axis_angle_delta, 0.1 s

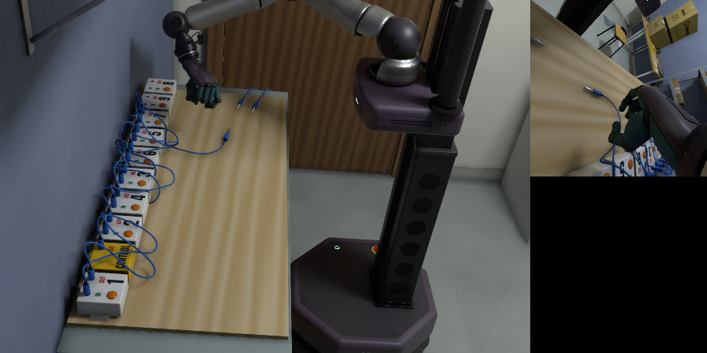R 584 23 107, 14 28 -95, -87 48 2, 11, tips 18 28 107, 18 66 108, 7 44 74, -10 41 66, -21 40 59. Base. Camera 455 1613 1111, -4 -79 -61, -100 -1 7

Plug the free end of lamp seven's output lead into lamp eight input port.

position: -3.9 1.5 -0.9; rotation: -0.74 0.30 0.60 19.1; gripper: 1.1; thumb: 0.0 0.0 0.0; index: -0.1 0.0 0.0; middle: 0.0 0.0 0.0; ring: 0.0 0.0 0.0; little: 0.0 0.0 0.0
base: 0.0 0.0 0.0
